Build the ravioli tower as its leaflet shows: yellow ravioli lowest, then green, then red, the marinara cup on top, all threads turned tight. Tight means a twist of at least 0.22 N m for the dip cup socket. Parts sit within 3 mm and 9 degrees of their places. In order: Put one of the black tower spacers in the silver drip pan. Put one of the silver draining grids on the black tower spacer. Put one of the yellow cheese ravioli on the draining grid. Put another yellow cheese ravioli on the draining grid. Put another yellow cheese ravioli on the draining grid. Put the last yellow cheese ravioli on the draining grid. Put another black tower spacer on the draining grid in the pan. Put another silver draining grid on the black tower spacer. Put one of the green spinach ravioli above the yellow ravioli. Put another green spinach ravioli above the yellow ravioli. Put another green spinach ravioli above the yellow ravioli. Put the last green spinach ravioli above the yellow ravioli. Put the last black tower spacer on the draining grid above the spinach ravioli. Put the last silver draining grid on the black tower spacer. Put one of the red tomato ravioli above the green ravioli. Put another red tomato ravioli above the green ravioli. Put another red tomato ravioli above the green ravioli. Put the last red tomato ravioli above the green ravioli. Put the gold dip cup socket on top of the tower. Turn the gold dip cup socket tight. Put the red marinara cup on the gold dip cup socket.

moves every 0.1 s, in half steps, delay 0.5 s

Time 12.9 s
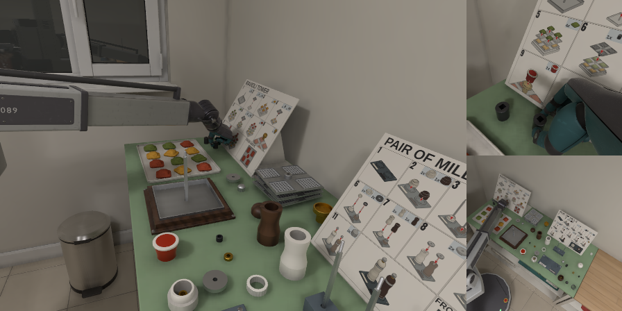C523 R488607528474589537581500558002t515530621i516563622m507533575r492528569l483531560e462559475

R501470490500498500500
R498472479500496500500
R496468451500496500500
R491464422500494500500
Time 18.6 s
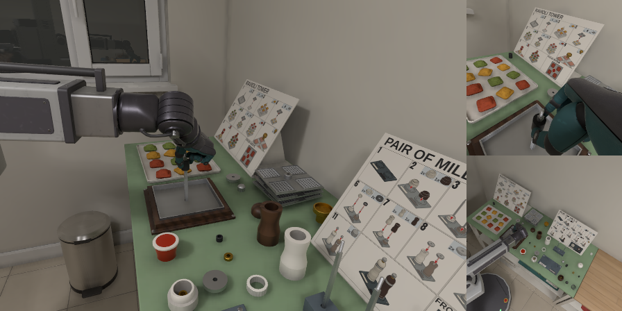C523 R473581421466589530566500575003t516530622i516563622m507533574r492529566l483531559e450536379

R501538498t501514495l501500500
R501526498t501511497i501490498
R501512498t500504499i500497499r500500499l501500500
Rt501500500i500501500m500500501r500500501l500500501
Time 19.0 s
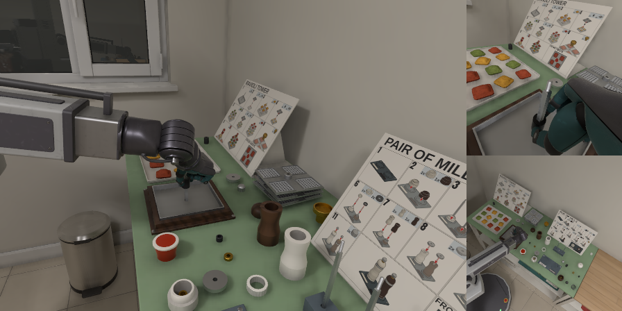C523 R473594421466589530566500575002t516530622i516562622m507533572r492529565l483531558e450547379

Rt500499500i500501500r500500501
Ri500501500r499500500
Rt500499499i500501500r500500499
Rt500497499i499503500
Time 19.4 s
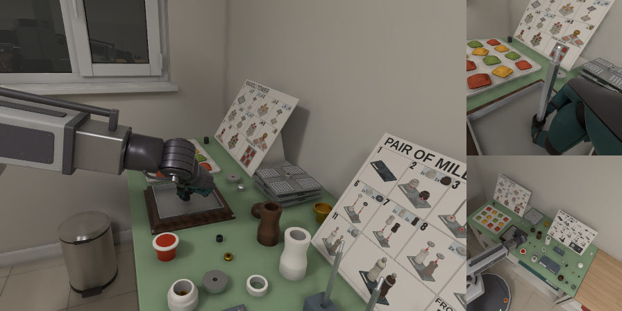C523 R473603421466589530566500575002t516530622i516561622m507533570r492529564l483531557e451554379

Rt500494500i499509501m500501503r500500503l500500502
Rt500493500i500510500m500502510r500499505l500499506
Ri500507500m500501507r499502509l500501508
Rt499498500m500501504r499502507l500501504
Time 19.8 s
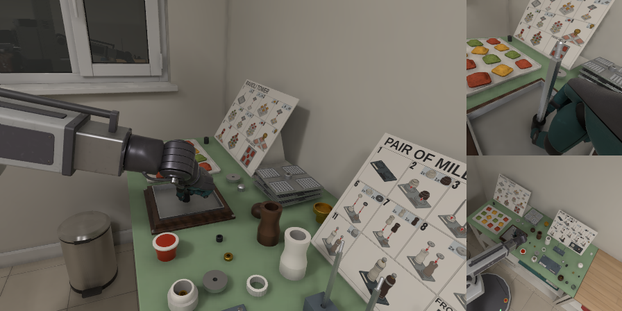C523 R473603421466589530566500575004t516528622i516563622m507533571r492529565l483531558e450555379

Rm499501506l500501502
Rr500501503l500501503
Rm500501506r500501503l500501506
Rm500501503
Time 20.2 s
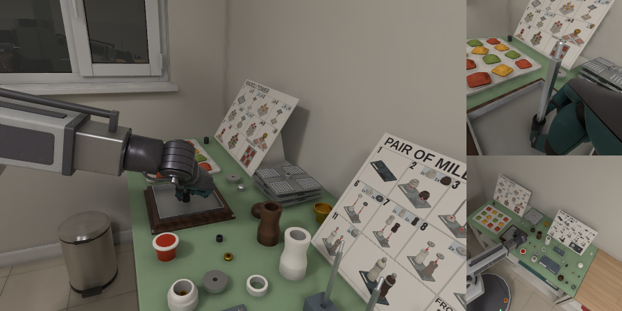C523 R473603421466589530566500575014t516523622i515571623m507534575r492529568l482531560e450555379

Rm500501502l500501502
Rr500500501l500500502
R502498499
R502488499
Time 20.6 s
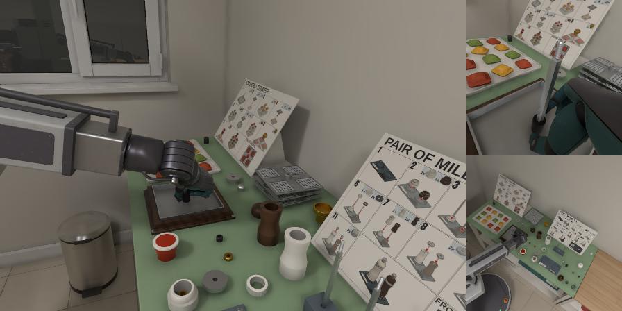C523 R473603421466589530566500575018t515521622i515573623m506535583r492531575l482531565e450555379

R505478497
R519466491500504500500
R541460487500508500500
R572462496500514500500
R601466511500520500500
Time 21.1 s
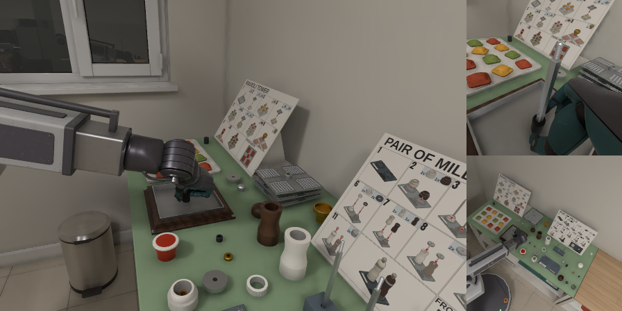C523 R473603421466589530566500575018t515521622i515574623m506536586r492532579l482532570e451554379

R614478525499524502500
R617486534499524502500
R617488540500524500500
R618488545498524499500
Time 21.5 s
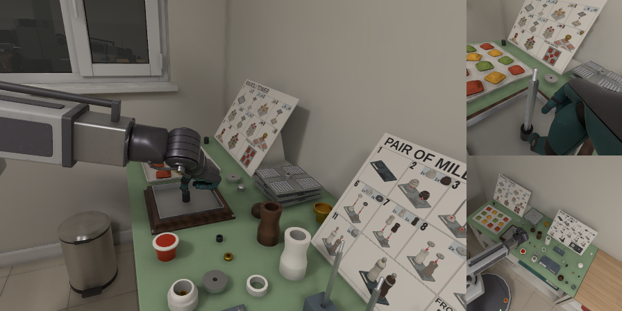C523 R479595419468589531569500572018t515521622i515574623m506536586r492532579l482532570e453549378

R618488547498524499500
R616488546501522498500
R614488546501522498500
R604488543500522500500
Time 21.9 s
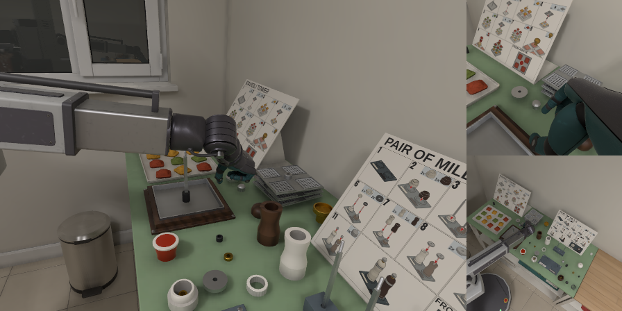C523 R504591425472589535580502560018t515521622i515574623m506536586r492532579l482532570e471545383

R584492535500520500500
R559498526501516498500
R530508513501510498500
R510514503
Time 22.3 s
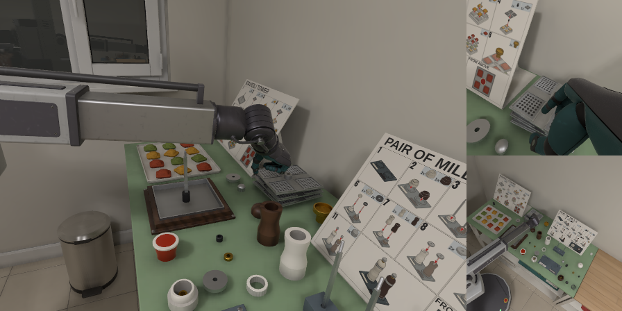C523 R529588435477589539589503546018t515521622i515574623m506536586r492532579l482532570e491542394

R502510499501502498500
hold
R499500498
hold
